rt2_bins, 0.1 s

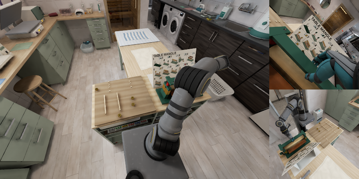R 403 -357 209, -1 0 -100, 100 1 -1, 30, tips 14 17 105, 18 60 105, 4 60 105. Base. Head -13 52. Camera 12 141 685, 60 -14 -79, -23 -97 0

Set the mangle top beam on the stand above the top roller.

0 129 128 128 128 128 128 207 128 128 128 128 128 128 128 128 128 128 128 128 128 128
